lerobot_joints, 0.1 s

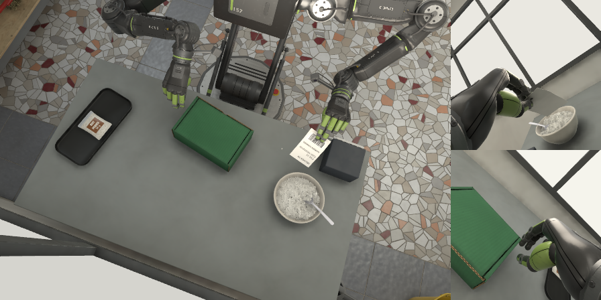R joints 69 42 -63 131 35 -94 68, 468 -113 141, 25 2 -97, 96 10 25, 15, tips 15 32 125, 24 61 126, 6 62 126, -10 40 66, -21 39 60. L joints 28 103 -60 137 -54 -51 137, 446 352 183, 86 -5 -50, -50 3 -86, 0, tips 15 -41 124, 23 -53 125, 6 -52 125, -10 -43 56, -22 -42 51. Torso joints 329. Base. Camera 893 154 1134, -30 -7 -95, -34 94 4
{"right_j1.pos": 68.9, "right_j2.pos": 41.6, "right_j3.pos": -62.8, "right_j4.pos": 131.1, "right_j5.pos": 35.5, "right_j6.pos": -94.4, "right_j7.pos": 67.9, "right_grip.pos": 15, "right_thumb_x.pos": 15.3, "right_thumb_y.pos": 31.9, "right_thumb_z.pos": 124.7, "right_index_x.pos": 23.6, "right_index_y.pos": 61.5, "right_index_z.pos": 125.7, "right_middle_x.pos": 5.9, "right_middle_y.pos": 61.6, "right_middle_z.pos": 125.6, "right_ring_x.pos": -9.9, "right_ring_y.pos": 40.4, "right_ring_z.pos": 66.4, "right_little_x.pos": -21.4, "right_little_y.pos": 39.1, "right_little_z.pos": 59.6, "left_j1.pos": 28.4, "left_j2.pos": 103.0, "left_j3.pos": -59.8, "left_j4.pos": 136.6, "left_j5.pos": -54.1, "left_j6.pos": -51.0, "left_j7.pos": 136.7, "left_grip.pos": 0, "left_thumb_x.pos": 15.4, "left_thumb_y.pos": -41.1, "left_thumb_z.pos": 124.1, "left_index_x.pos": 23.1, "left_index_y.pos": -53.2, "left_index_z.pos": 124.7, "left_middle_x.pos": 6.2, "left_middle_y.pos": -52.2, "left_middle_z.pos": 125.5, "left_ring_x.pos": -9.9, "left_ring_y.pos": -42.5, "left_ring_z.pos": 56.1, "left_little_x.pos": -21.9, "left_little_y.pos": -42.2, "left_little_z.pos": 50.7, "t1.pos": 329.0, "forward.pos": 0.0, "left.pos": 0.0, "turn_left.pos": 0.0}

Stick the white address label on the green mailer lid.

{"right_j1.pos": 69.0, "right_j2.pos": 41.6, "right_j3.pos": -62.8, "right_j4.pos": 131.0, "right_j5.pos": 35.5, "right_j6.pos": -94.4, "right_j7.pos": 67.8, "right_grip.pos": 15, "right_thumb_x.pos": 15.2, "right_thumb_y.pos": 31.8, "right_thumb_z.pos": 124.5, "right_index_x.pos": 23.6, "right_index_y.pos": 60.8, "right_index_z.pos": 125.7, "right_middle_x.pos": 5.9, "right_middle_y.pos": 61.0, "right_middle_z.pos": 125.6, "right_ring_x.pos": -10.0, "right_ring_y.pos": 40.0, "right_ring_z.pos": 66.1, "right_little_x.pos": -20.7, "right_little_y.pos": 39.1, "right_little_z.pos": 59.9, "left_j1.pos": 29.4, "left_j2.pos": 91.2, "left_j3.pos": -53.9, "left_j4.pos": 134.3, "left_j5.pos": -46.8, "left_j6.pos": -46.1, "left_j7.pos": 123.6, "left_grip.pos": 0, "left_thumb_x.pos": 16.2, "left_thumb_y.pos": -47.9, "left_thumb_z.pos": 120.9, "left_index_x.pos": 22.2, "left_index_y.pos": -48.7, "left_index_z.pos": 123.0, "left_middle_x.pos": 5.8, "left_middle_y.pos": -48.3, "left_middle_z.pos": 123.7, "left_ring_x.pos": -10.4, "left_ring_y.pos": -41.9, "left_ring_z.pos": 56.7, "left_little_x.pos": -21.6, "left_little_y.pos": -42.2, "left_little_z.pos": 50.7, "t1.pos": 329.0, "forward.pos": -0.1, "left.pos": -0.1, "turn_left.pos": 0.0}
